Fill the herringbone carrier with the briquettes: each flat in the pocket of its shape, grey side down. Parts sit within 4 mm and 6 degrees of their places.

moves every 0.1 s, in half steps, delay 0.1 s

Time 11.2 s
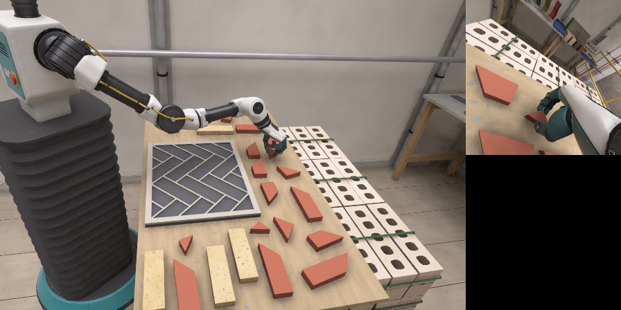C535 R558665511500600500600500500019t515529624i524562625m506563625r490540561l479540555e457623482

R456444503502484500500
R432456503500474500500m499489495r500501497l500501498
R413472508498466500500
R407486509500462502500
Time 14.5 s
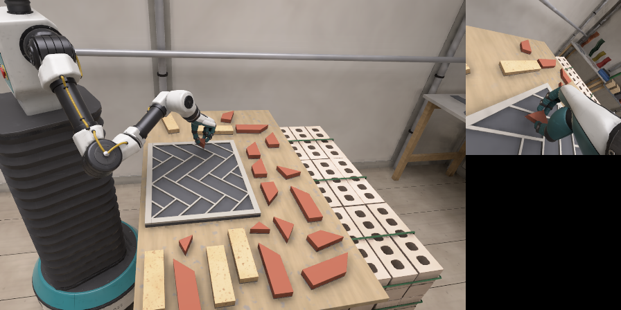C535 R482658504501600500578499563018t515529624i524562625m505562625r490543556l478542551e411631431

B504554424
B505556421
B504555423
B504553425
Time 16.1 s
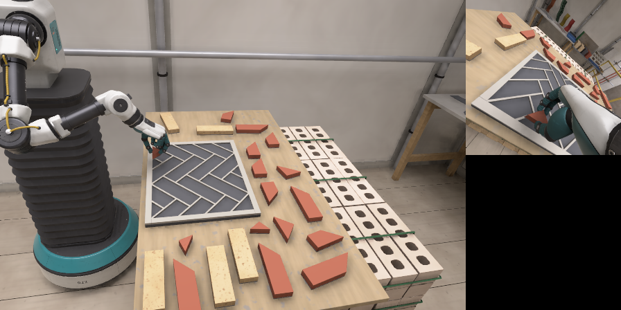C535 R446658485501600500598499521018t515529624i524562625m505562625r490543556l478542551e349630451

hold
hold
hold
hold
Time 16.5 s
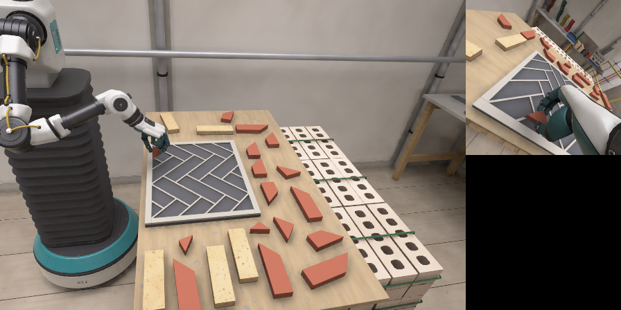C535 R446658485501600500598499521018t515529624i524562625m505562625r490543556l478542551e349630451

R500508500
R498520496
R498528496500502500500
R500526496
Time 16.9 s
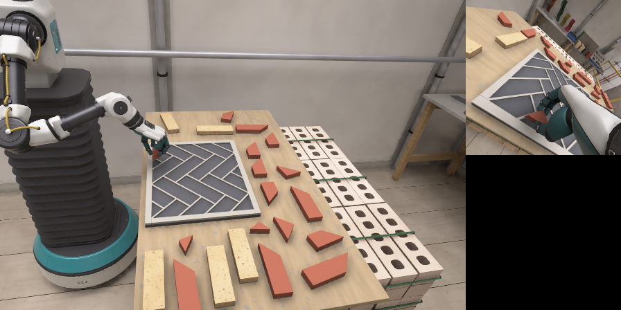C535 R445662484501600500598499521018t515529624i524562625m505562625r490543556l478542551e348631452

R500520500
R500512502
R500506502
hold
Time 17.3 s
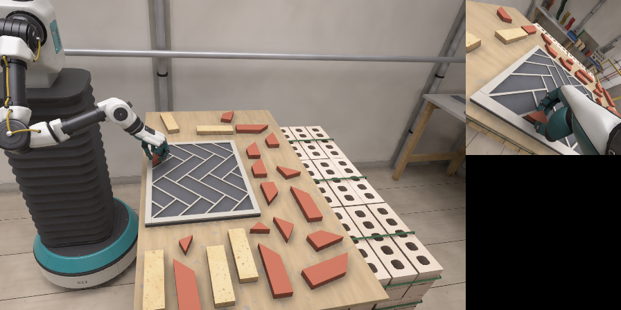C535 R446665483501600500598499520018t515529624i524562625m505562625r490543556l478542551e347633454

hold
hold
R500496504498500502500
hold
R500500504
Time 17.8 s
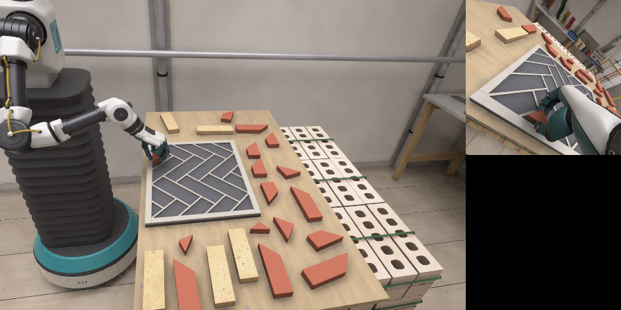C535 R445665484500600499598500520018t515529624i524562625m505562625r490543556l478542551e347634455

R500502504
R500506504
R500506502t503521493i498488496
R500504502
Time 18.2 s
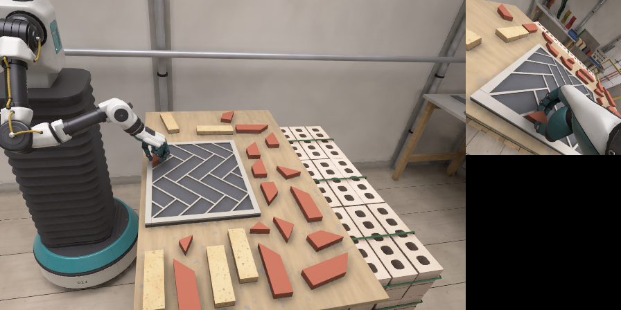C535 R445667484500600499598500521018t515529624i524562625m505562625r490543556l478542551e347635456

R500504502
hold
hold
hold
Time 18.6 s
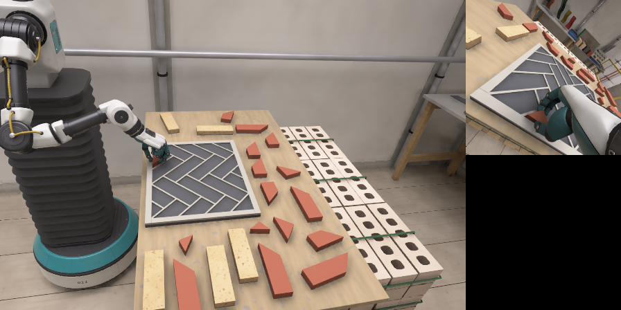C535 R445668484500600499598500520018t516529624i524562625m505562625r490543556l478542551e347636456

R500496502t501511497i499494498m500495498
R500492502t500499500i500499500m500499500
R500482502t500498500i500502500m500502500
R500470502t500497500i500504500m500504500
R500460504t500491500i500512500m500512500r500499502l500499501
R500456504t500478500i499524500m500523500r500497503l500498505
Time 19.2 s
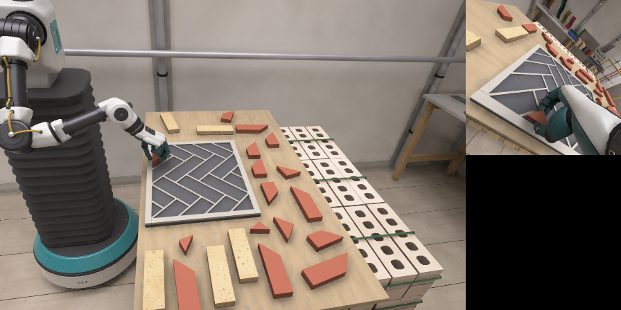C535 R445664484500600499598500520025t515525624i524565625m505565625r490543556l478542551e348632453

R500472502t500478500i500524500m501523500r500498506l500499504
R500488502m501516500r500499504l501498504
Rl501499504
Rr500500502l501499504
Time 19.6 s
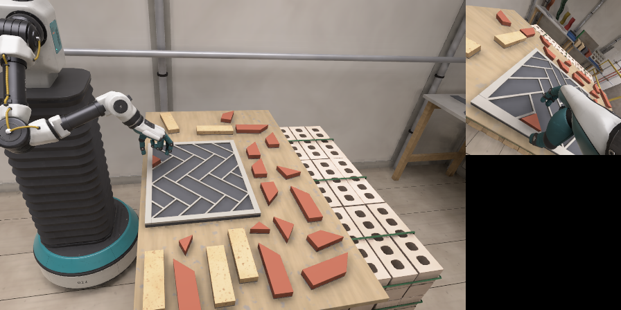C535 R445659484500600499598500520073t515503624i524591626m506590625r490540561l478539556e349630451

Rr500500502
Rr500500502 B500498505
Rr500500502 B499495513
Rt500501500r500500502 B499491523
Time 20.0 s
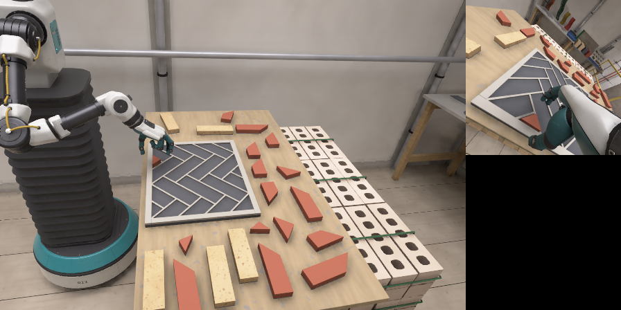C535 R446659485500600499598500521075t515502624i524591626m506591625r490540564l479539559e351630450

Rr500500502 B499487532
B499484541
B498481550
R500498504 B498478557
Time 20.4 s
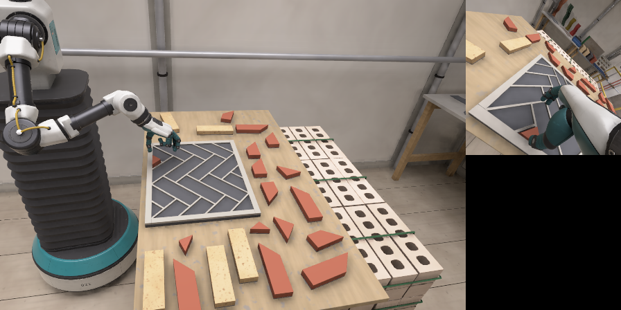C535 R453659491500600499595500531074t515502624i524591626m506591625r490540566l479539559e363629447

B499475564
B499473570
B498471574
B498469579
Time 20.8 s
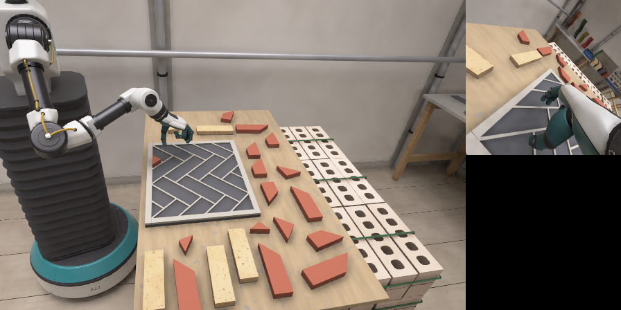C535 R464659507500600499587500549074t515502624i524591626m506591625r490540566l479539559e385630447

B499468581
B499468583
B498467584
B498468583
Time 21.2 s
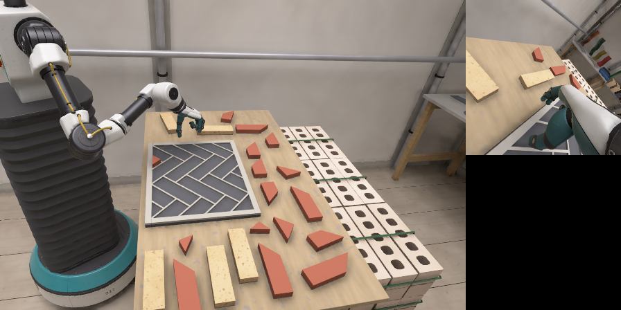C535 R474659529500600499573500568074t515502624i524591626m506591625r490540566l479539559e412630452

B499469580
B499470577
B498471573
B498473569
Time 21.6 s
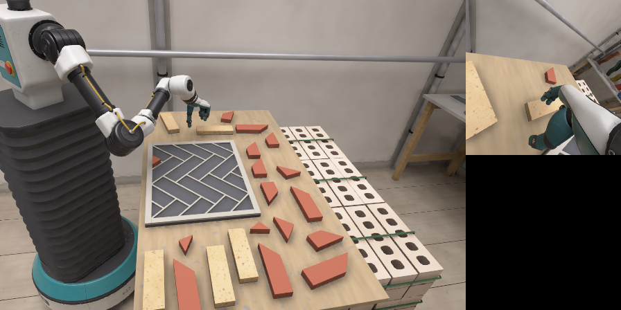C535 R478659552500600499555500584074t515502624i524591626m506591625r490540566l479539559e435630462

B499475563
B499479555
B499482548
B499485540
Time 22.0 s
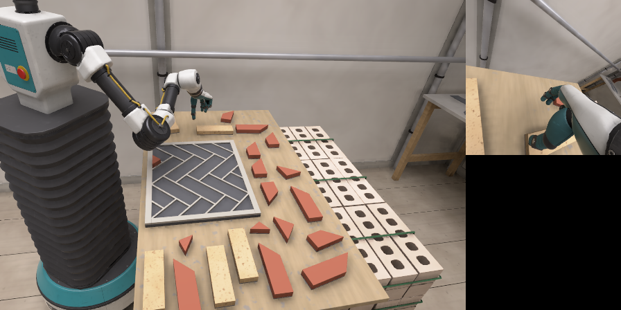C535 R478659570500600499539500592074t515502624i524591626m506591625r490540566l479539559e450630473

B499488531
B499492520
B499496511
hold
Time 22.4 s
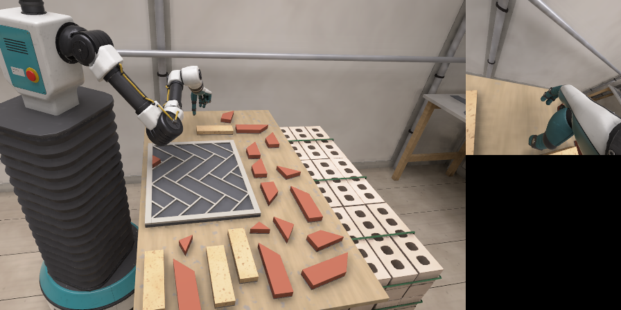C535 R476659578500600499532500595074t515502624i524591626m506591625r490540566l479539559e456630478

hold
hold
hold
hold
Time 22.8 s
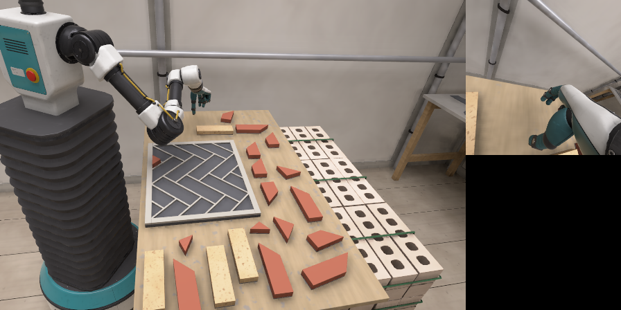C535 R475659578501600499531500595074t515502624i524591626m506591625r490540566l479539559e456630478

R506490500500496500500
R512482501500490498500
R528484500500484498500
R546490495498480498500
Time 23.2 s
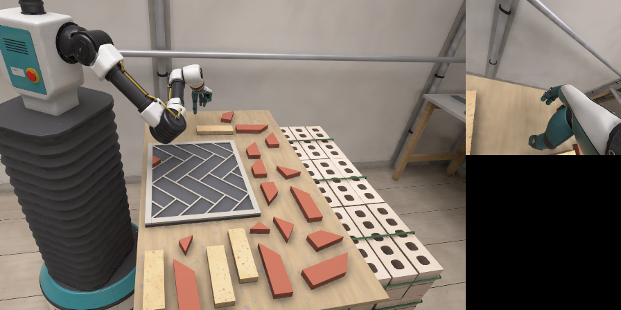C535 R478657578501600500527500596074t515502624i524591626m506591625r490540566l479539559e462623476

R569494491498478498500
R583496486500478496500
R596496481500478496500
R600496477500480496500
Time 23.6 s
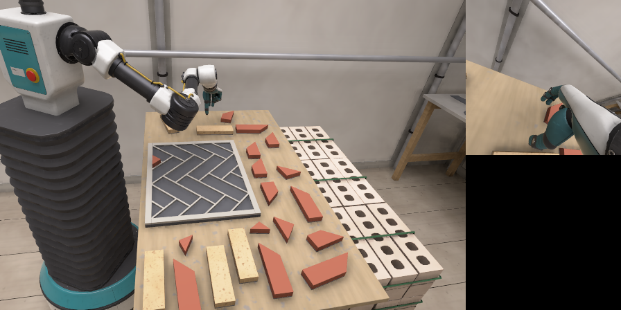C535 R494657575504600499511501599074t515502624i524591626m506591625r490540566l479539559e472605474

R600498477502482498500
R602500476500484498500
R600506473500486496500
R598512473500486496500
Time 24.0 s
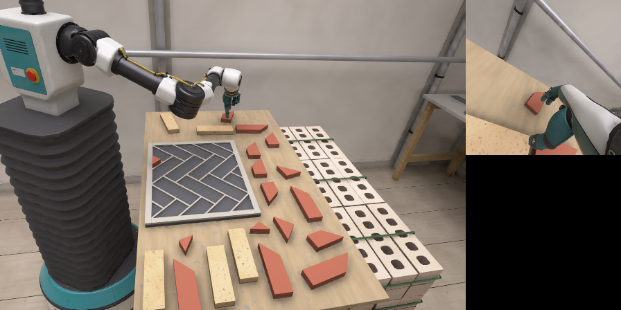C535 R516657570505600500498500600074t515502624i524591626m506591625r490540566l479539559e474604479

R590514475500486498500
R580516478500488498500
R559514482500492496500
R539510489498494498500
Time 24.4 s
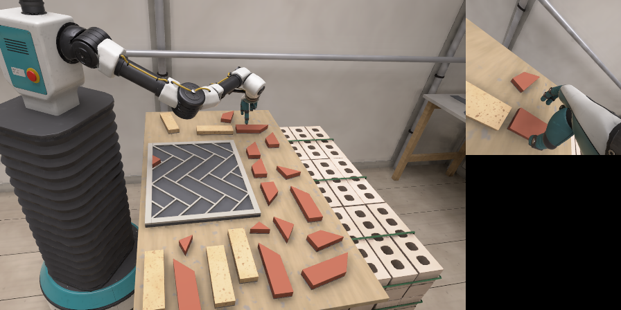C535 R535661565506600502489499599074t515502624i524591626m506591625r490540566l479539559e473609495

R519502493
hold
hold
R496494496500500498500
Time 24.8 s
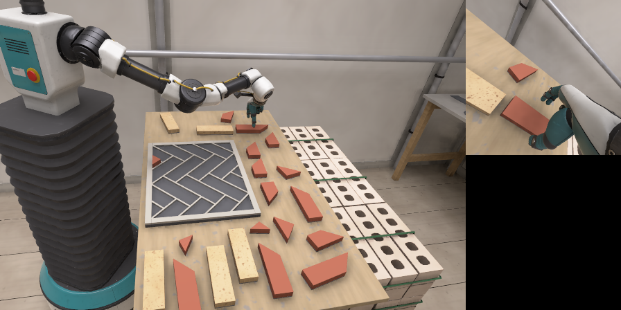C535 R539662565506600501487500599074t515502624i524591626m506591625r490540566l479539559e473609500

hold
hold
hold
R496496500
R494504500t500506500i499496500m500495500
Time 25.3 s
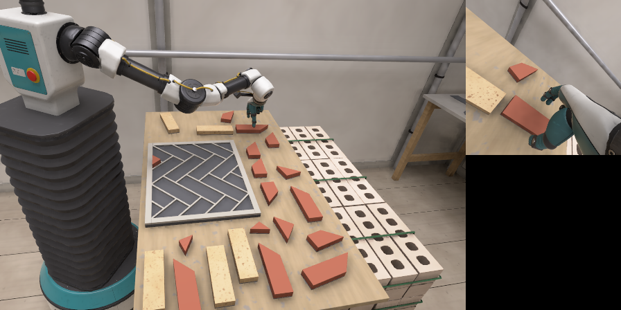C535 R539662564507600501487500599074t515502624i524591626m506591625r490540566l479539559e473609499

R492518497
R492528495t500505500i500496500m500495500
R494530498t500505500i500496500m500495500
R494526500t500505500i500496500m500495500
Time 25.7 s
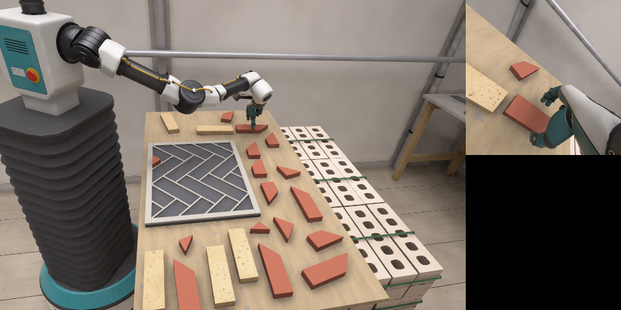C535 R539667564507600501487500599063t515508624i524587626m506586626r490540566l479539559e472611501

R494518500t500505500i500496500m500495500
R496508498t500504500i500495500m500495500
Rt500504500i500495500m500495500
Rt500504500i500495500m500495500
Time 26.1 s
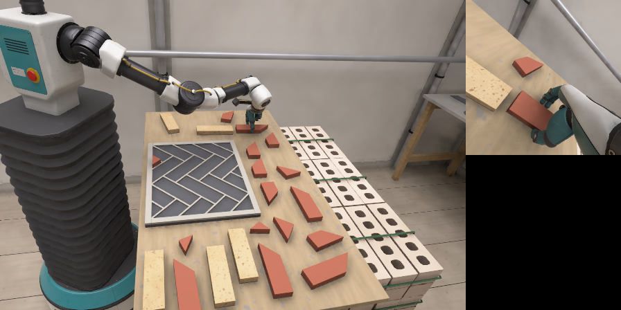C535 R539671564507600501487500599052t515514624i524581626m506579626r490540566l479539559e472612502

Rt499504500i500495500m500494500
Rt500499500i500495500m500500499
Rt500501500i500499500m500499499
Rt501514498i500494499m500493498r500500499l500501499
R494496498t502527494i499488498m500486497r500500497l500500498
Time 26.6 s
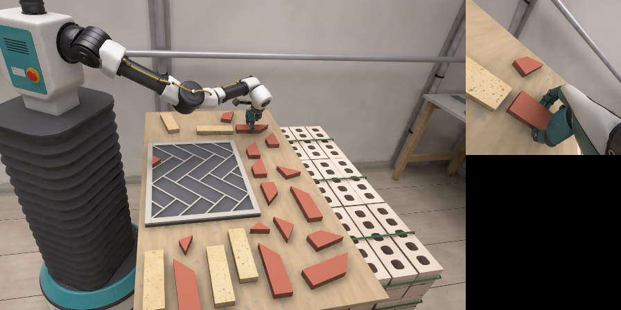C535 R539671564507600501487500599047t515515624i524577626m506577625r490540566l479539559e472612502

Rt503535490i498483496m499483495l501500497
Rm499483495r500500497l501500497
Rt503534490i499482496m499481494r500500497
Rr500500497l500500498
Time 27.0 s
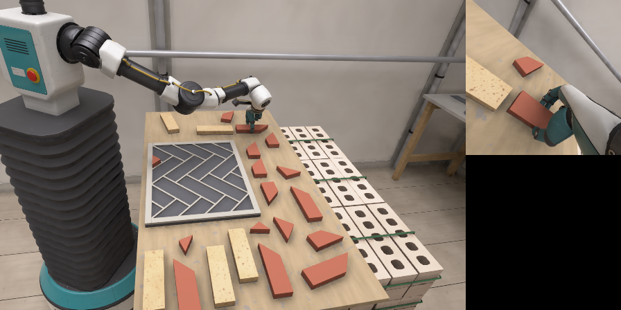C535 R538671564507600501487500599043t515518624i523576625m506576625r490540562l479539556e472612502

R494494498r500500497l500500498
R492494495
Rm500482495r500501497l500501498
hold
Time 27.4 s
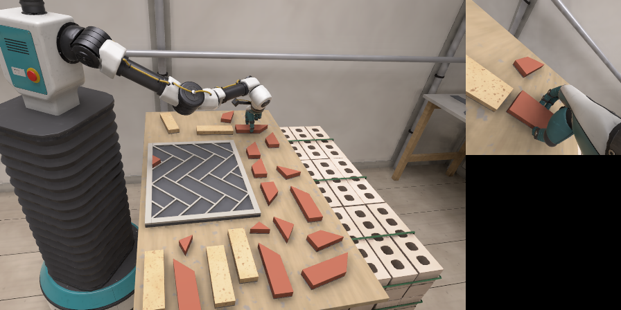C535 R538671564507600501487500599043t515517624i524576625m506576625r491540559l479539553e472612501

hold
R496478498r499501499l500501499
R496462498500502498500
R494446500500506498500
